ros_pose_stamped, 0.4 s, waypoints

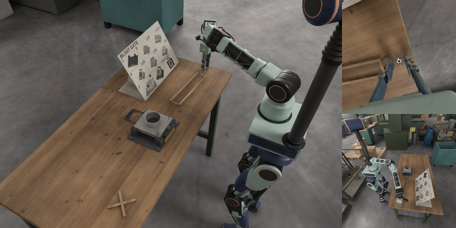R 524 -405 32, 1 0 -100, -7 -100 0, 37. Base. Camera 6 1011 1140, 33 -61 -72, -88 -47 -1
pose: {position: {x: 0.5236, y: -0.4050, z: 0.0318}, orientation: {x: 0.999, y: -0.037, z: 0.005, w: 0.001}}
gripper: {position: 0.0370}
base: {forward: 0.0000, left: 0.0000, turn_left: 0.000}

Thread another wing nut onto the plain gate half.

pose: {position: {x: 0.5234, y: -0.4050, z: 0.0318}, orientation: {x: 0.999, y: -0.037, z: 0.007, w: 0.004}}
gripper: {position: 0.0010}
base: {forward: 0.0000, left: 0.0002, turn_left: 0.000}
